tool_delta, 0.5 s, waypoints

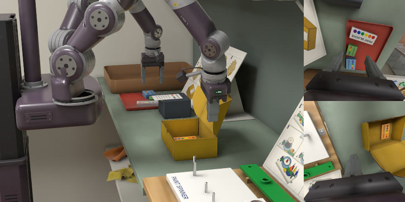R 164 417 1385, 1 96 27, -17 -26 95, 0. L -8 478 2153, -3 99 17, -99 -1 -13, 66. Base. Camera 584, -1 26 97, 100 2 0

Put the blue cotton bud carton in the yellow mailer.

R500501500500500500505 L395505568500499500500 B500500500
